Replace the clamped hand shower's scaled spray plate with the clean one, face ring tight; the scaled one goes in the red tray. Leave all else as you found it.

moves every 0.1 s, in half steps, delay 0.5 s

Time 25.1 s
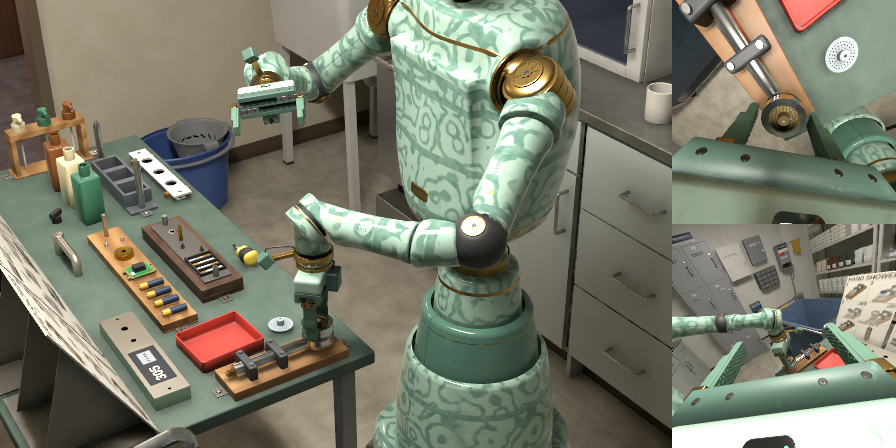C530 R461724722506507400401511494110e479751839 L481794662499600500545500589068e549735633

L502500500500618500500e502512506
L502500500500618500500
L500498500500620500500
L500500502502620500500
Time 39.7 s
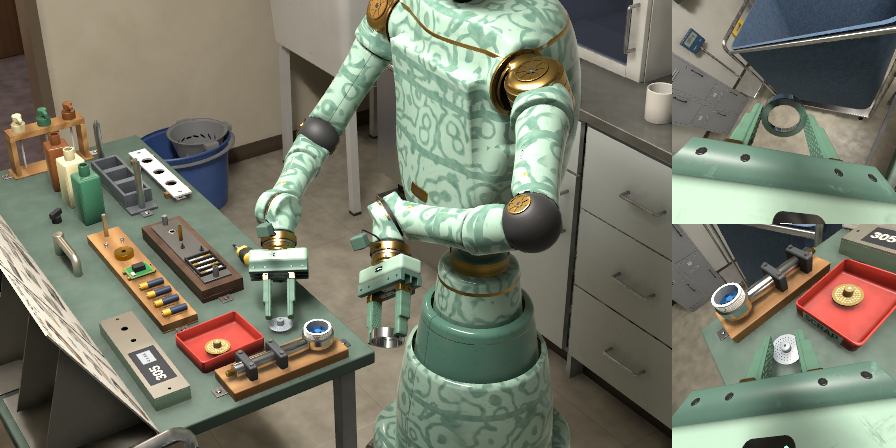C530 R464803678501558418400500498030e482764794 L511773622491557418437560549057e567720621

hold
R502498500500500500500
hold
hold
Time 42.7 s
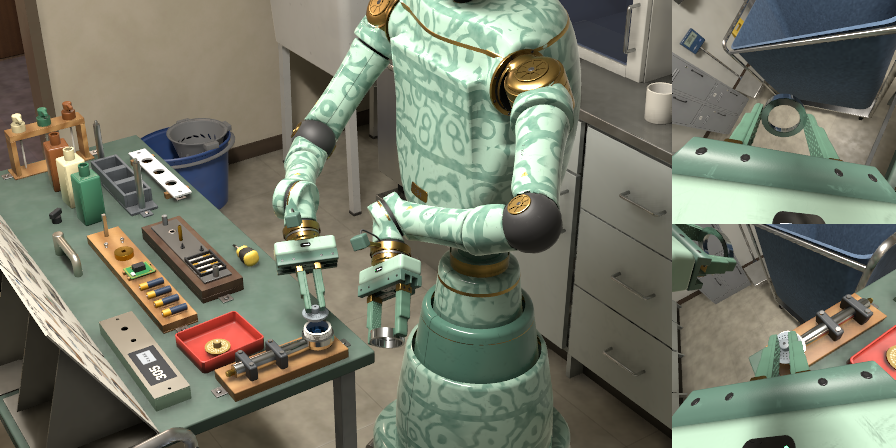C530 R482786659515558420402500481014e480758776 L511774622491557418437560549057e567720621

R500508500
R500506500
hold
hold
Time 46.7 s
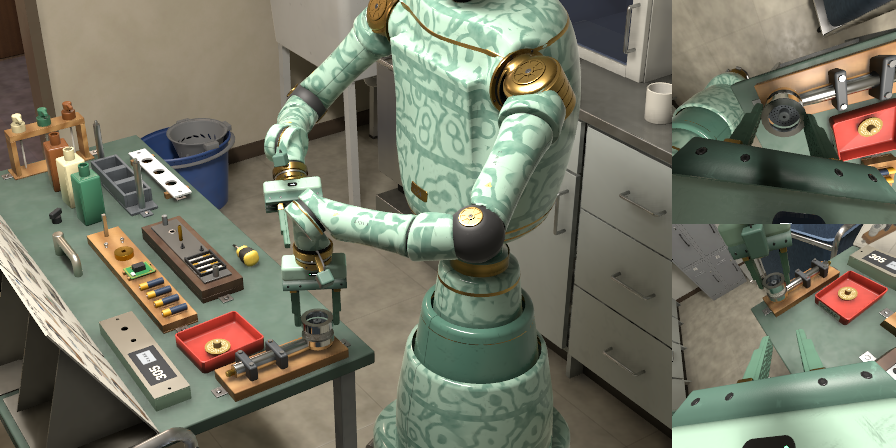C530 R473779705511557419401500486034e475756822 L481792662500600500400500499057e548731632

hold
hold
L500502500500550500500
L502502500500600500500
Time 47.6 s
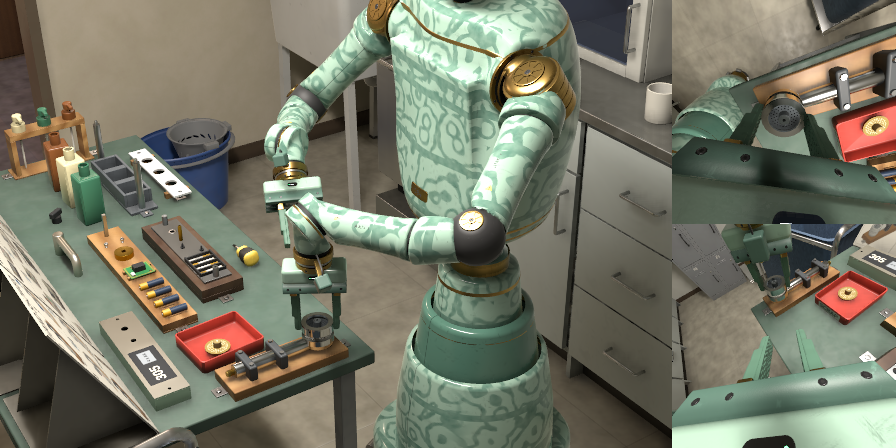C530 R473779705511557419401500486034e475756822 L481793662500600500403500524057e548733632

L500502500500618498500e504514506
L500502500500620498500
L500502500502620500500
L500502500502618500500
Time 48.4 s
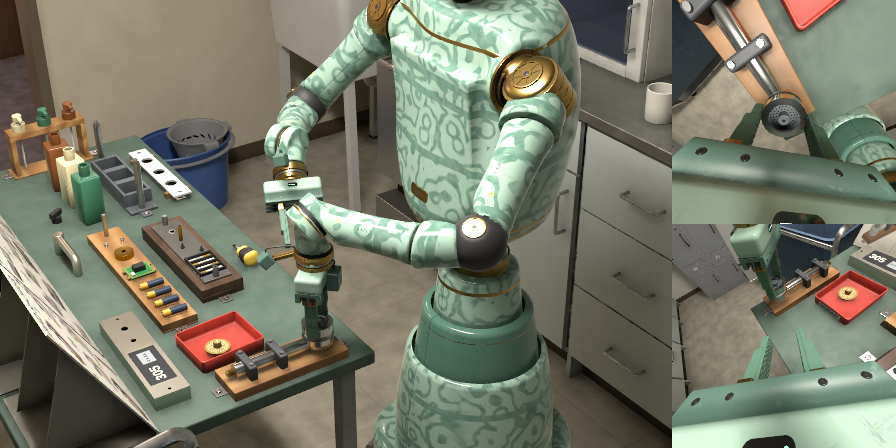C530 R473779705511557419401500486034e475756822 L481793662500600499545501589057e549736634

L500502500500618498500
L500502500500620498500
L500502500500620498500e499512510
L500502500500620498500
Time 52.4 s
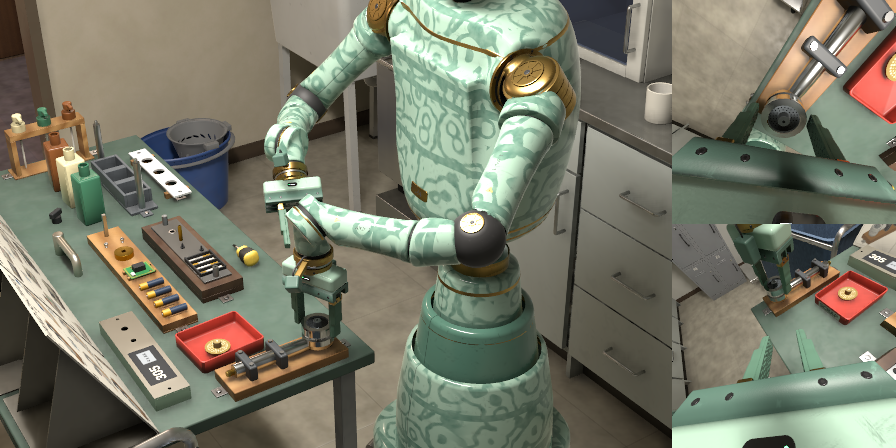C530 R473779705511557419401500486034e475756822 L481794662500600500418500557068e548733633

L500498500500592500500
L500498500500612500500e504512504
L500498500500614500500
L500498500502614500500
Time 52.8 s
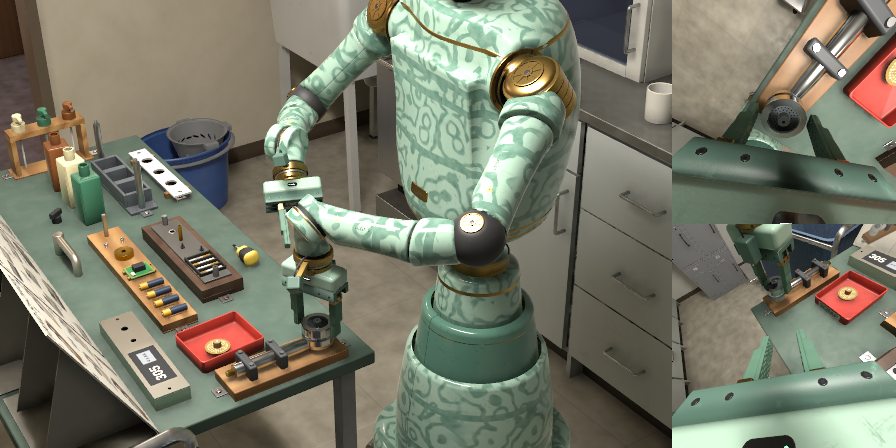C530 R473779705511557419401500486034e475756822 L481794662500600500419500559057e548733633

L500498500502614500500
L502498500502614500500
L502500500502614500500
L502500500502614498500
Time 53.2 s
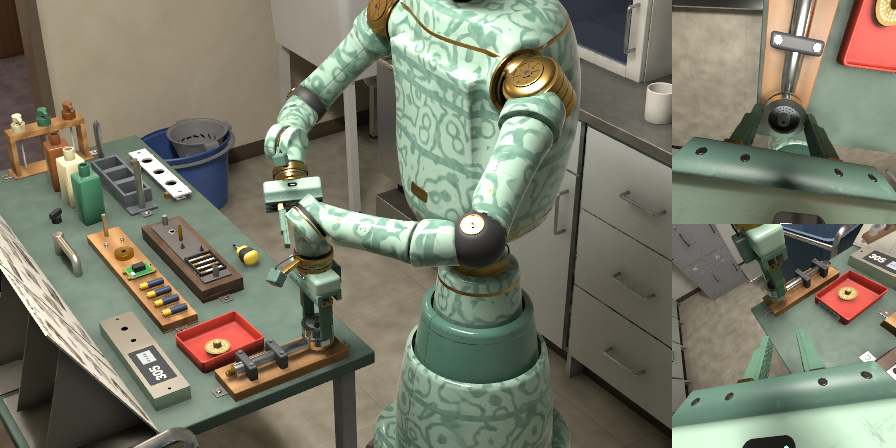C530 R473779705511557419401500486034e475756822 L481794662500600500474500597057e549735633

L502500500500614498500
L502500500500614498500
L502500500500616498500e502510506
L502500500500614498500
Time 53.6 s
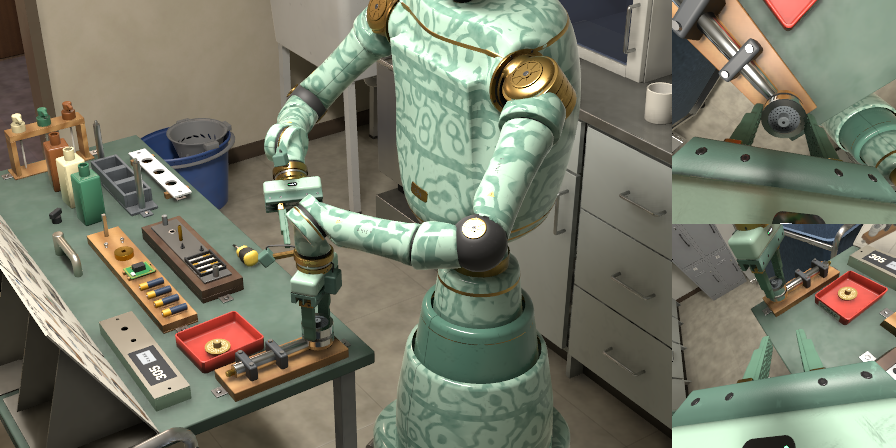C530 R473779705511557419401500486034e475756822 L481794662499600500565501576057e549737634

L502500500500614498500
L502500500500614498500
L502500500500614498500
L502500500500614498500
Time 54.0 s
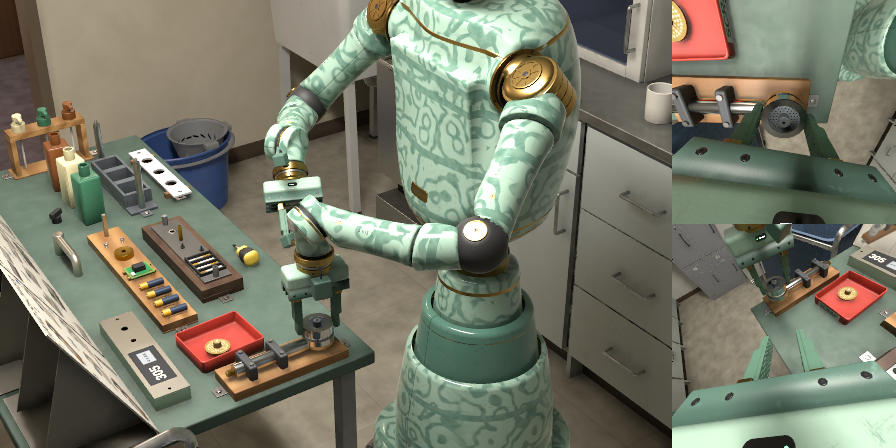C530 R473779705511557419401500486034e475756822 L481794662499600500599501511057e550738635

L500500500500616498500
L500500500500614500500e499510508
L500500500500614500500
L502500500500614500500
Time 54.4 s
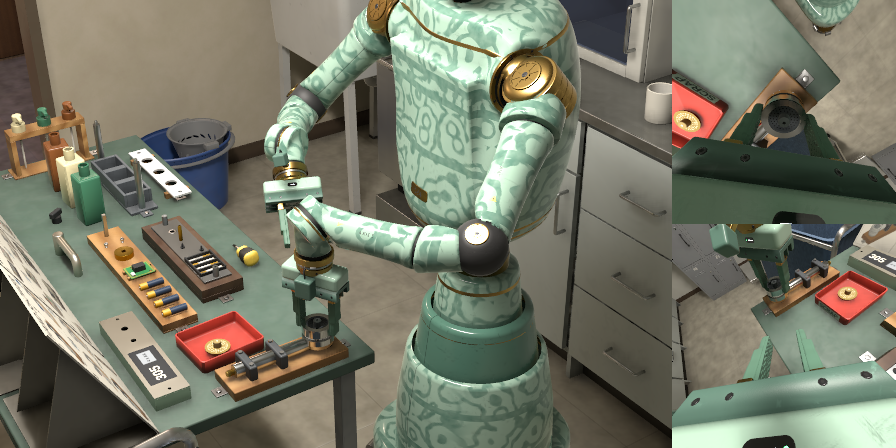C530 R473779705511557419401500486034e475756822 L481794662500600501566501425057e550739635

L502500500500606500500
L502500500500566500500
L502500500500516500511
L500500500500456500500
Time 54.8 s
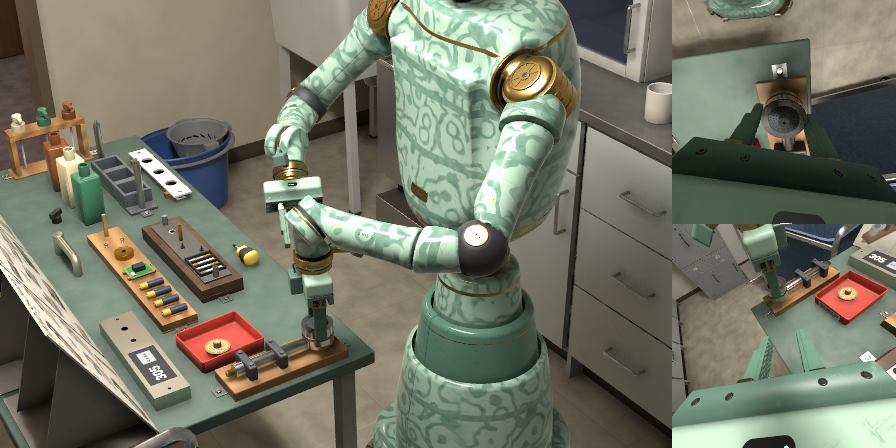C530 R473779705511557419401500486034e475756822 L481794662500600500496500400057e550741637

L500498500500408500500
L500498500500388500500
L500498500500386500500e500500498
L500500502498384500500
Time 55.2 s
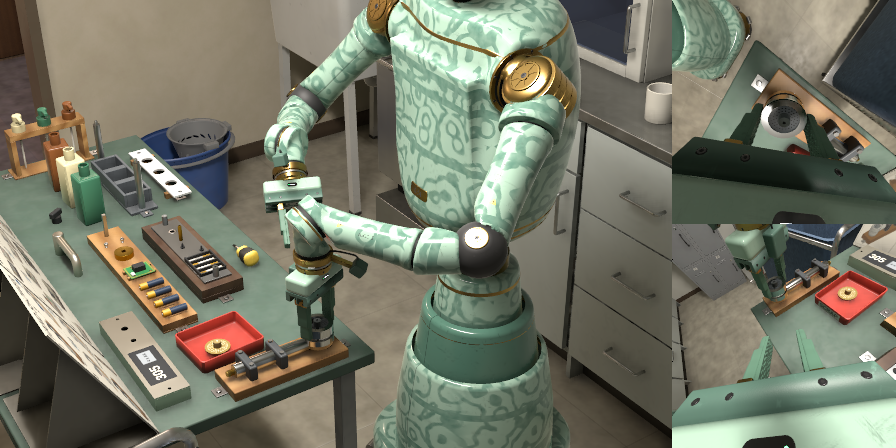C530 R473779705511557419401500486034e475756822 L481794662500600500441500420068e550741637

L502500502498384500500
L500498500498386500500
L500498500500386500500
L500498500500386500500
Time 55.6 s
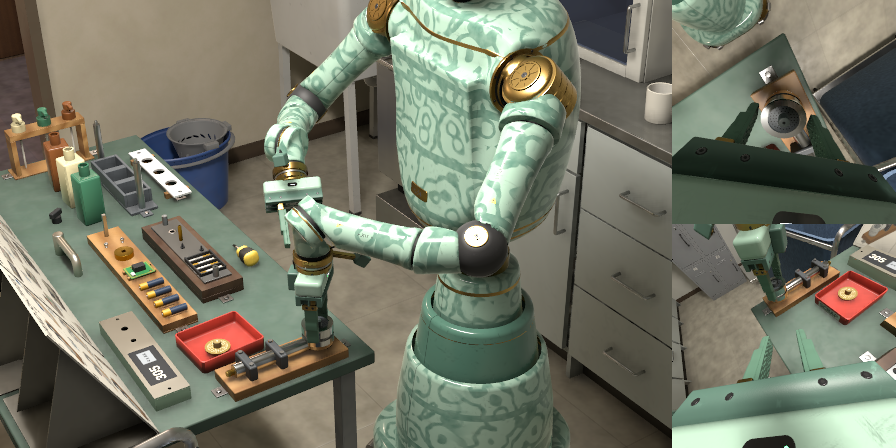C530 R473779705511557419401500486034e475756822 L481794662500600501512501401068e550740636

L500498500498384500500
L502500500498384500500e500498500
L502500502500386500500
L500498502500386500500
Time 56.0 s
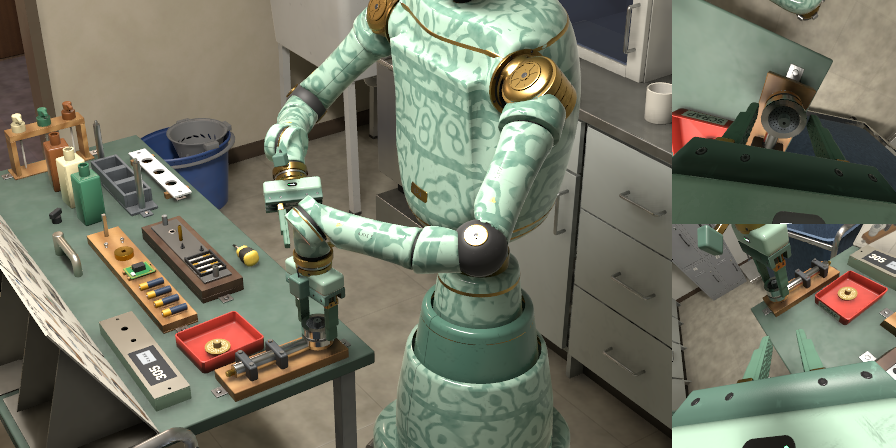C530 R473779705511557419401500486034e475756822 L481794662500600500577500436068e549739635

L500498500498384500500
L500498500498384500500
L502500500500386500500
L500500500500386500500
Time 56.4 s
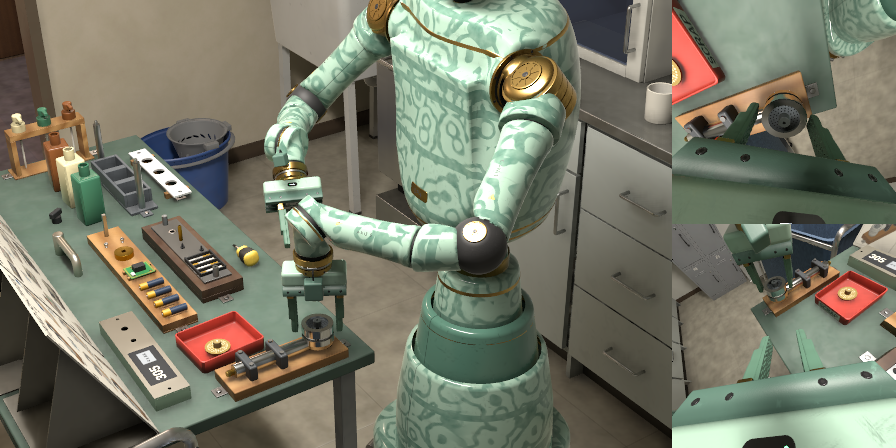C530 R473778705511557419401500486034e475756822 L481794662500600500596500528068e549738635

L500498500500386500500e500498498
L500498500500386500500
L502500500500384500500
L502498500500384500500
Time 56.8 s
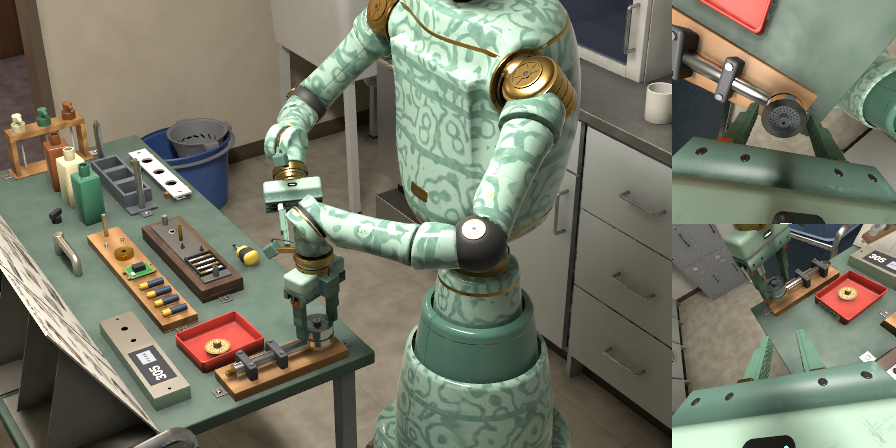C530 R473779705511557419401500486034e475756822 L481794662500600500550500586068e549736634

L502498500500394500500
L500500500500434500500
L500500500500476500500
hold
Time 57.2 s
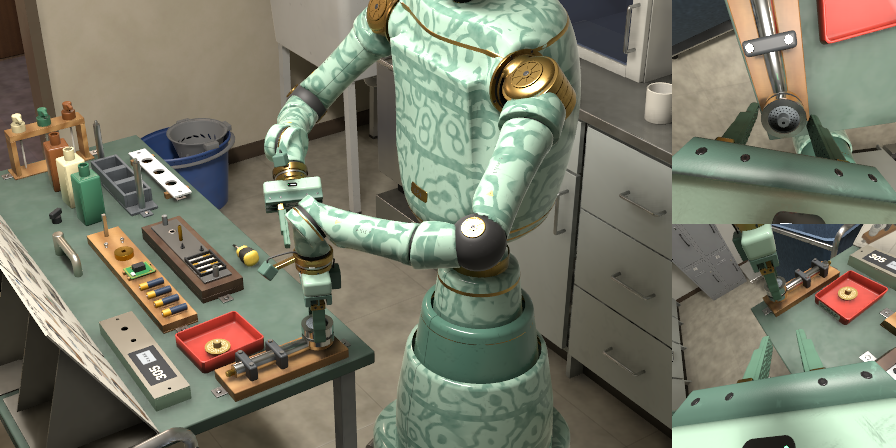C530 R473779705511557419401500486034e475756822 L481794662500600500467500594068e548735633

hold
hold
hold
L500498500500504500480
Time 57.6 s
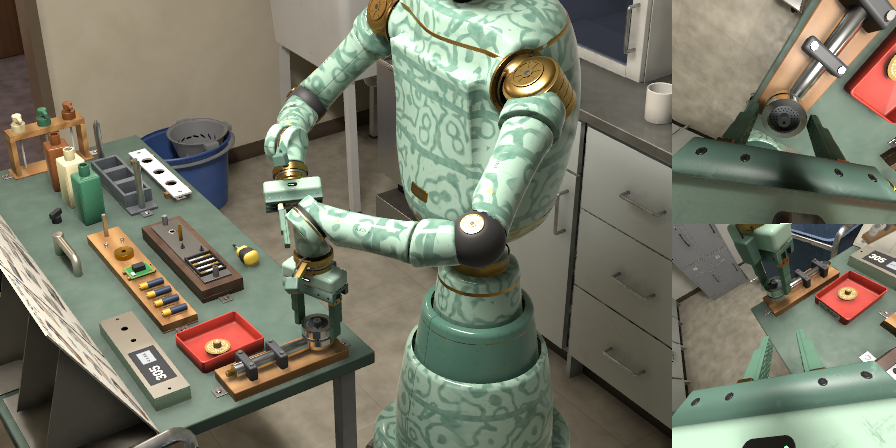C530 R473779705511557419401500486034e475756822 L481794662500600500418500558068e548734633

L500498500500514500500
L500498502500552500500
L500500500500592500500
L500500500500610500500
L500500500500612500500e506512504
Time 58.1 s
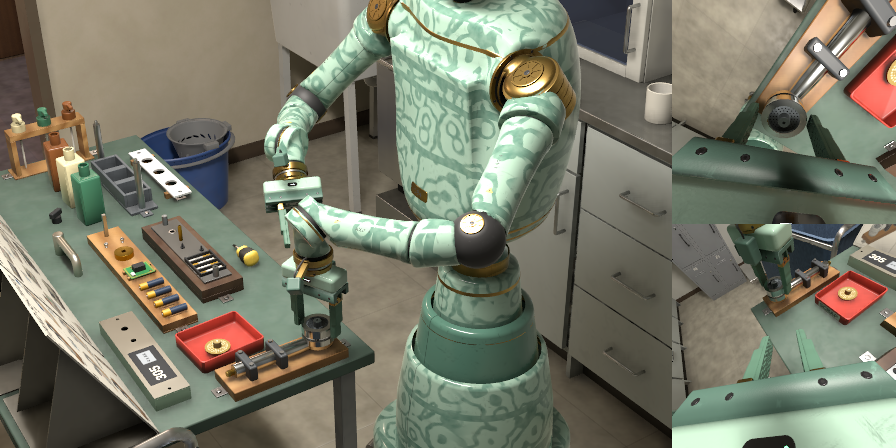C530 R473779705511557419401500486034e475756822 L481794662500600500420500560057e548734633

L502500500502614500500
L502500500502614500500
L502500500502614500500
L502500500502614500500
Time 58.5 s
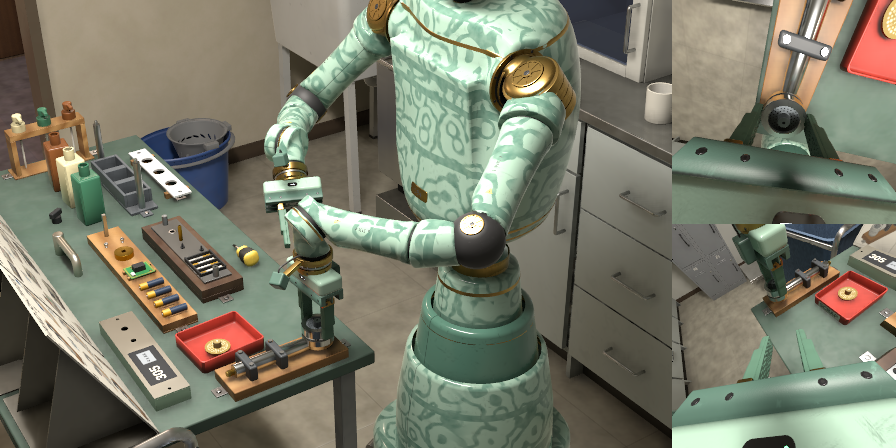C530 R473779705511557419401500486034e475756822 L481794662500600500474500597057e548735633

L502500500502614500500
L502500500502614498500
L502500500500614498500
L502500500500614498500
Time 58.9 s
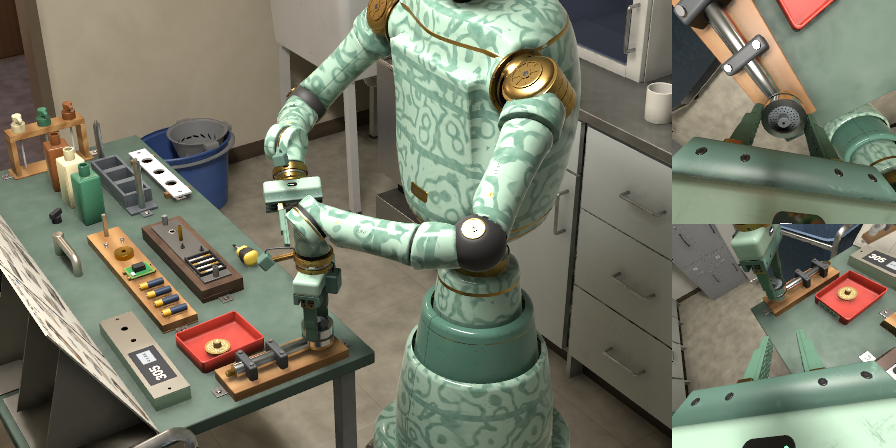C530 R473779705511557419401500486034e475756822 L481794662500600499547501588057e549737634

L502500500500614498500e499510508
L502500500500614498500
L502500500500616498500
L502500500500614498500
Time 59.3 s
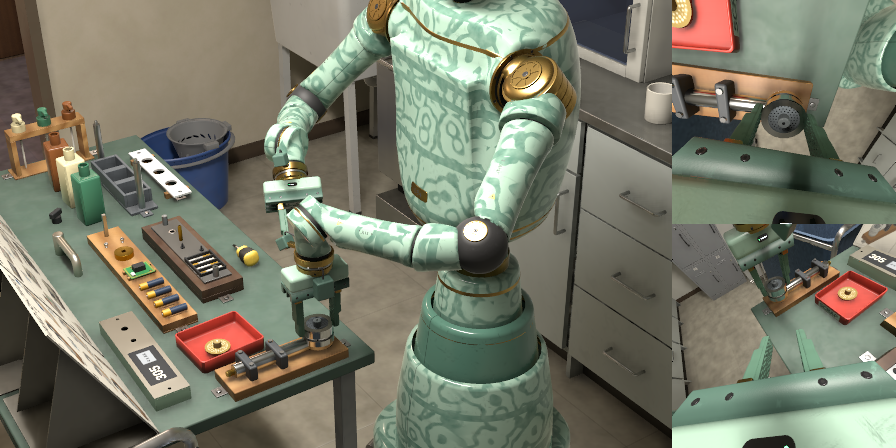C530 R473779705511557419401500486034e475756822 L481795662499600500599501511057e550738634

L500500500500614498500
L500500500500616498500
L500500500500614500500
L500500500500614500500
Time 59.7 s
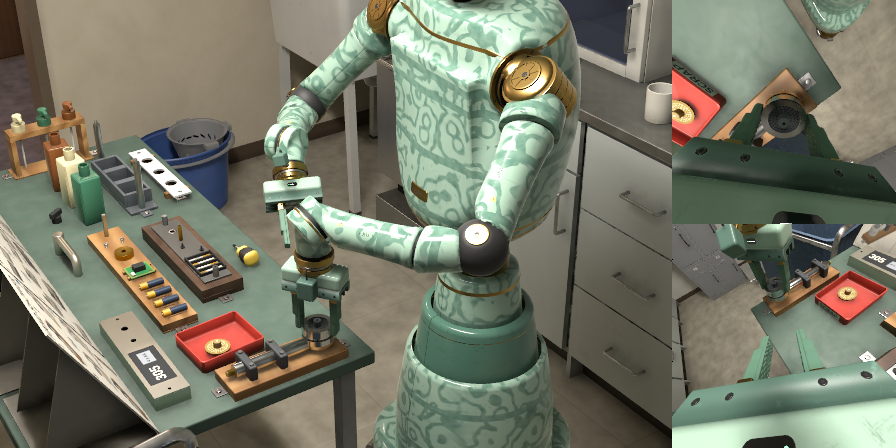C530 R473779705511557419401500486034e475756822 L481795662499600500580501440057e550739635

L500500500500614500500e504512506
L500500500502606500500
L500500500502566500500
L500500500502516500511
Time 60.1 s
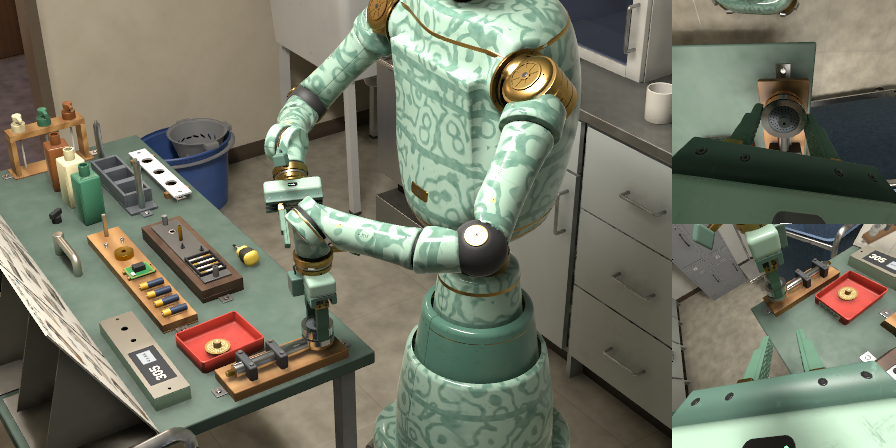C530 R473779705511557419401500486034e475756822 L481795662501600500507500400057e550740636

L500500500500456500500
L502500502500408500500
L502498502500388500500
L500498500500386500500
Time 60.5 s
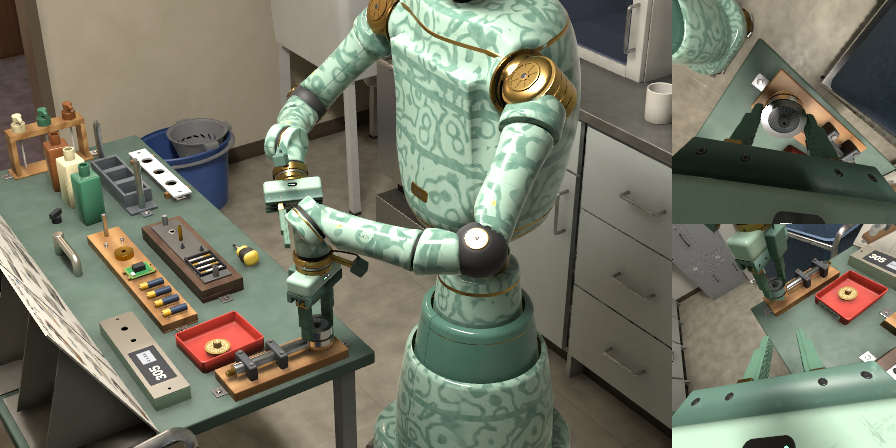C530 R473779705511557419401500486034e475756822 L481795662500600500440500420057e550742637

L500498500500384500500
L500500500498384500500
L500500500498386500500e500500500
L500498500498386500500
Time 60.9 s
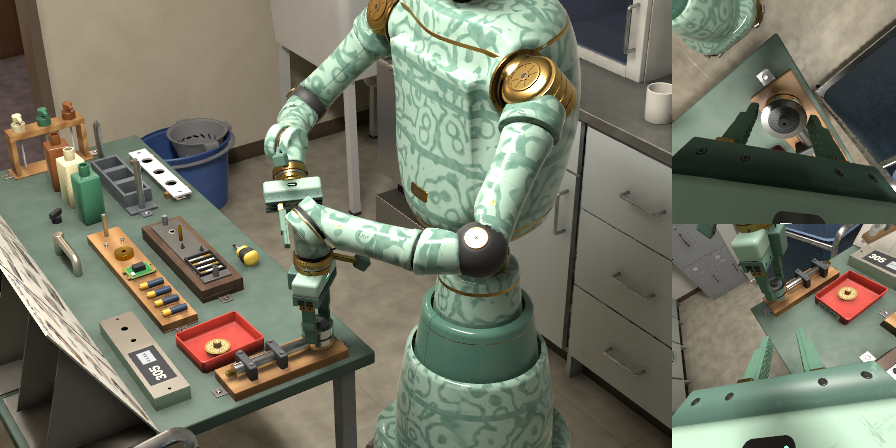C530 R473779705511557419401500486034e475756822 L481795662500600500491500400068e550741636

L502498500500386500500
L502498500500386500500
L500498500500384500500
L500500500498384500500
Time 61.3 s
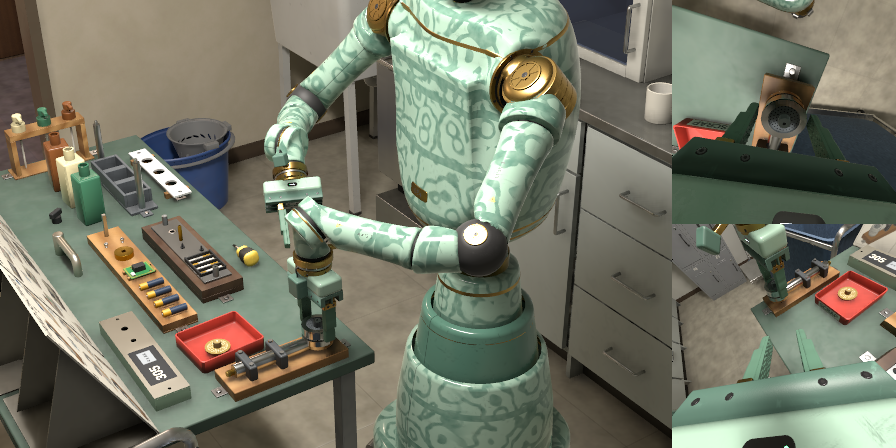C530 R473779705511557419401500486034e475756822 L481795662500600500577500436068e550740636

L500500502498386500500
L500498502500386500500e500498500
L502498500500386500500
L502500500500384500500
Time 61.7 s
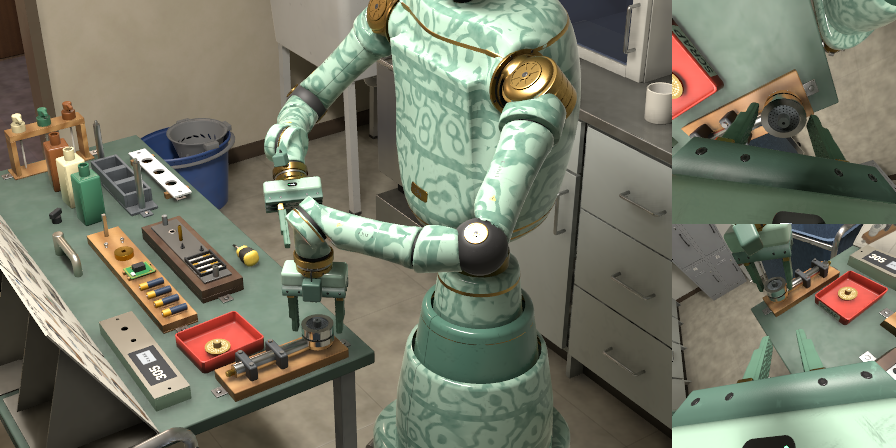C530 R473779705511557419401500486034e475756822 L481795662500600500598500518068e549738635

L500500500500386500500
L500498500500386500500
L500498500500384500500
L500498500500386500500
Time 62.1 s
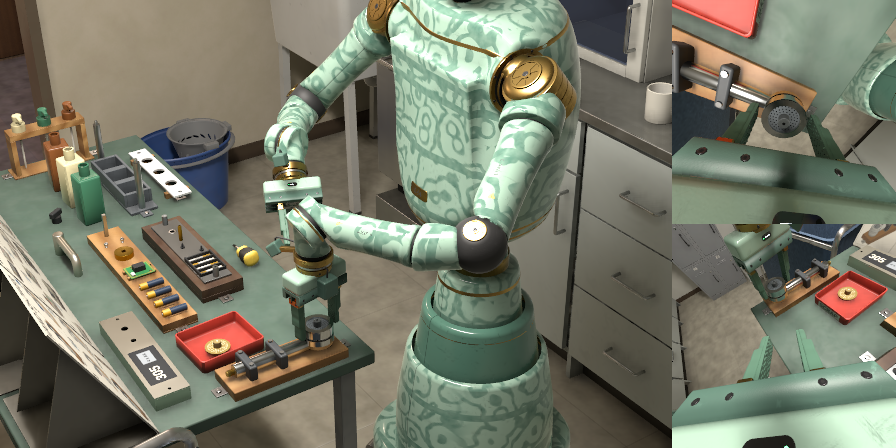C530 R473778705511557419401500486034e475756822 L481795662500600500559500580068e549737634

L500498500500386500500
L502500500500394500500e498500500
L502500500500432500500
hold
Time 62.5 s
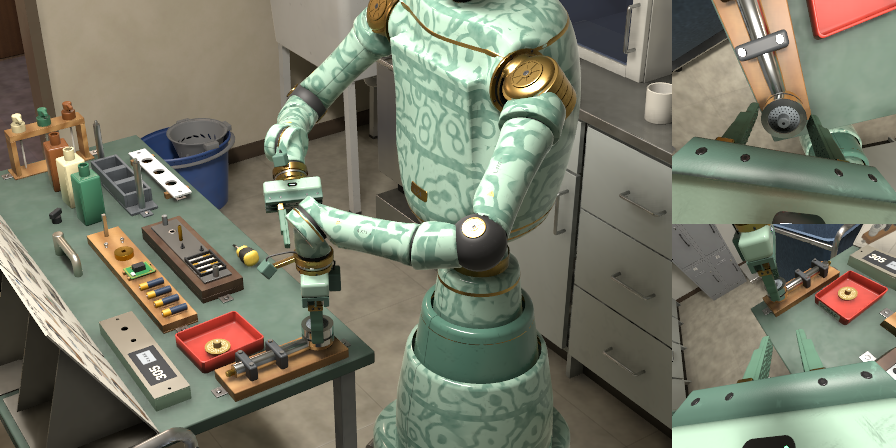C530 R473779705511557419401500486034e475756822 L481795662500600500477500597068e549735634

hold
hold
L500498500500504500460
L500498500500512500460
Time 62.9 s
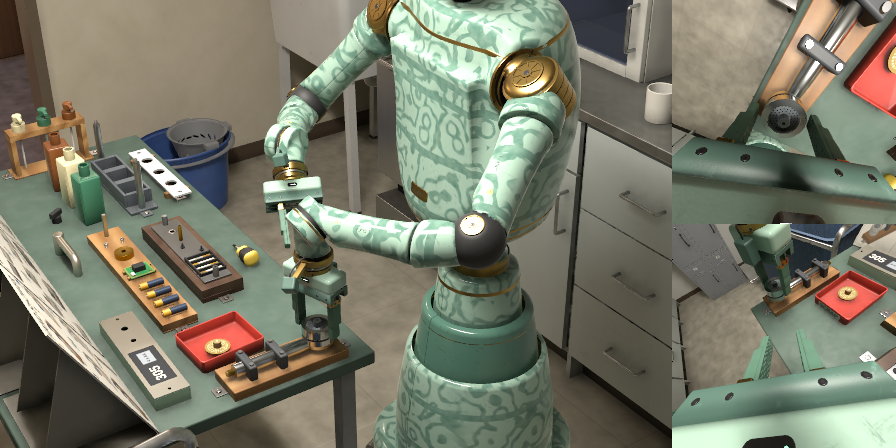C530 R473779705511557419401500486034e475756822 L481795662500600500419500558068e549735633

L500500500500546500460
L500500500500582500490
L502500500500598500490
L502500500500600500490
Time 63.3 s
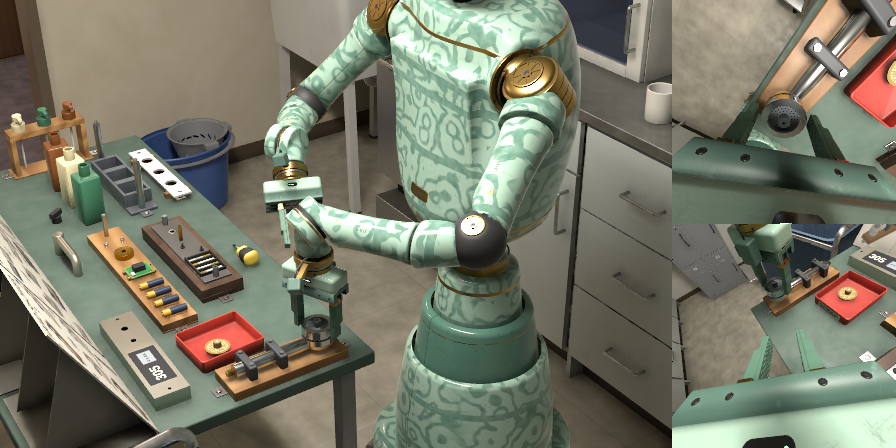C530 R473779705511557419401500486034e475756822 L481795662500600500419500559057e549735633

L502500500500600500500
L502500500500600500500
L502500500500600500500
L502500500500602500500
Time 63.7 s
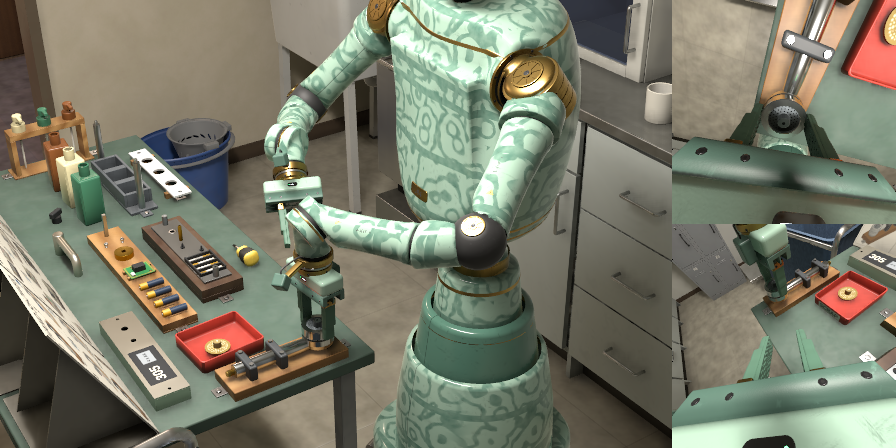C530 R473779705511557419401500486034e475756822 L481795662500600500467500594057e549735633

L502500500500600500500e502510506
L502500500500600498500
L502500500500600498500
L502500500502600498500
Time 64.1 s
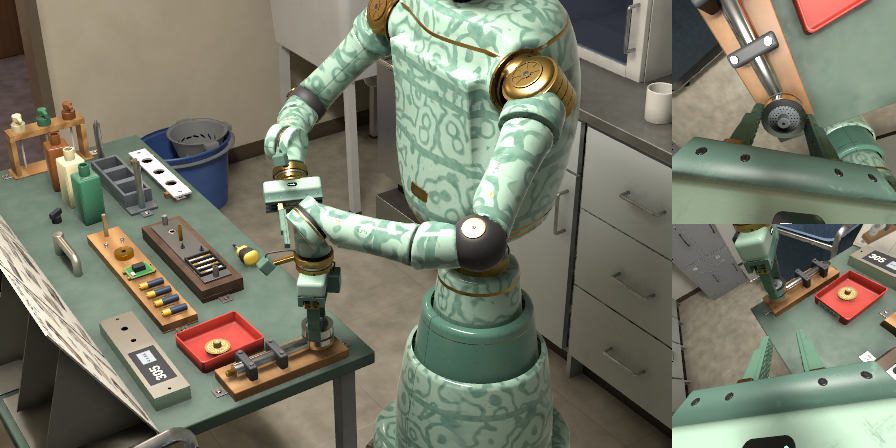C530 R473779705511557419401500486034e475756822 L481795662499600500540501592057e549736634

L502500500502600498500
L502500500500600498500
L502500500500600498500
L502500500500600498500
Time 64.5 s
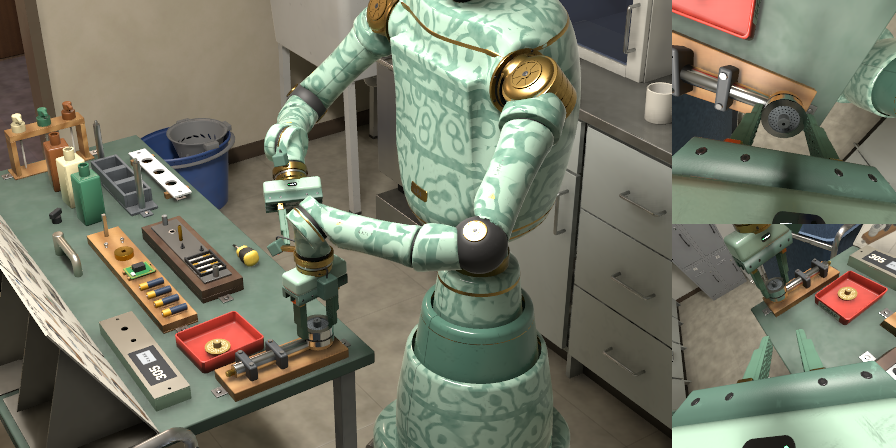C530 R473779705511557419401500486034e475756822 L481795662499600500592501539057e549738635

L502500500500600498500
L502500500500600498500e500510506
L500500500500602498500
L500500500500596500500
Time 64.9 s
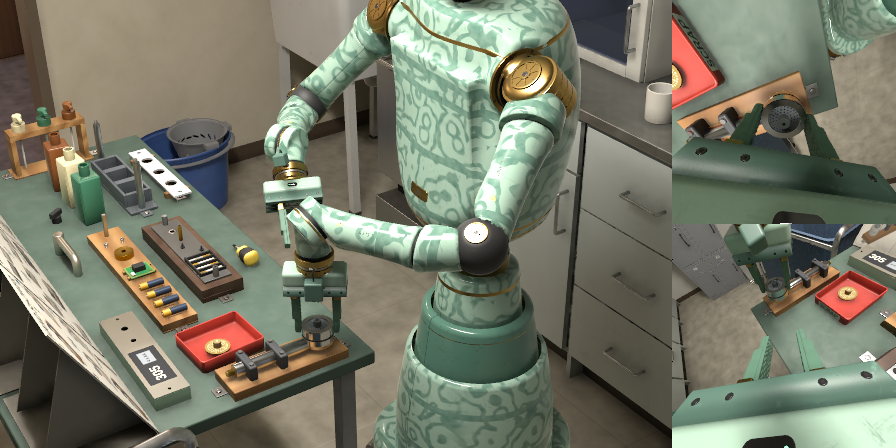C530 R473779705511557419401500486034e475756822 L481795662499600500597501474057e550739635

L500500500500570500500
L500500500500542500500
L500500500500530500500
L500500500500528500500
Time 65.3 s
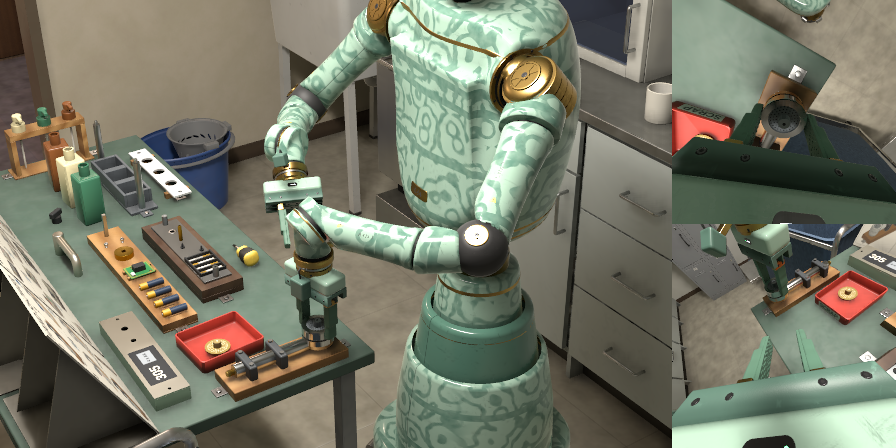C530 R473779705511557419401500486034e475756822 L481795662500600501545500411057e550740636

L500500500500528500500
L500500500500528500500
L500500500500528500500
L500500500500526500500
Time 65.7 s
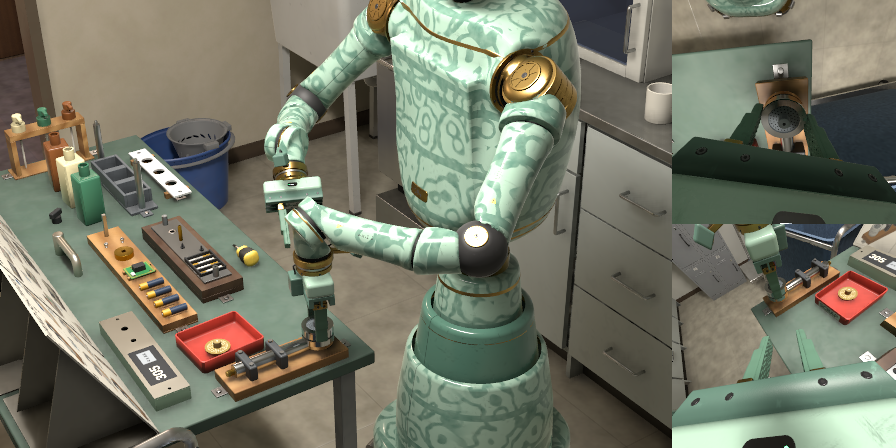C530 R473779705511557419401500486034e475756822 L481795662500600500515500401057e550741636

L500500500500520500500
L500500500500516500500
L500500500500498500500
hold
